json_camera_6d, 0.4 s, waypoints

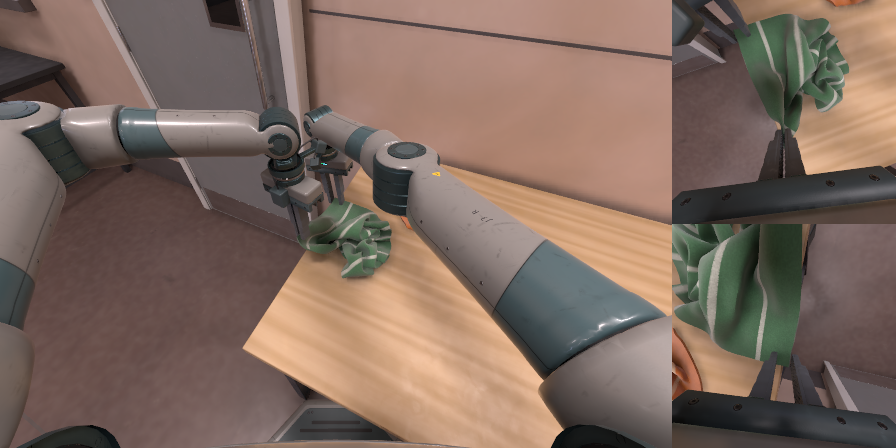R 1 -80 874, 16 68 72, -90 -19 38, 25. L -81 20 659, 7 68 73, 80 40 -45, 4. Base. Head 0 50. Camera 1434, 0 -64 -77
{"right": {"position": [0.001, -0.080, 0.874], "rotation": [-0.398, 0.707, -0.584, -0.904, -0.194, 0.381], "gripper": 0.025}, "left": {"position": [-0.081, 0.020, 0.659], "rotation": [0.596, -0.614, 0.517, 0.800, 0.398, -0.449], "gripper": 0.004}, "base": [0.000, 0.000, 0.000], "head": [-0.001, 0.874]}

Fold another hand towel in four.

{"right": {"position": [0.007, -0.077, 0.874], "rotation": [-0.399, 0.705, -0.587, -0.903, -0.190, 0.386], "gripper": 0.015}, "left": {"position": [-0.082, 0.019, 0.660], "rotation": [0.594, -0.615, 0.518, 0.801, 0.397, -0.448], "gripper": 0.003}, "base": [0.000, 0.000, 0.001], "head": [-0.001, 0.874]}
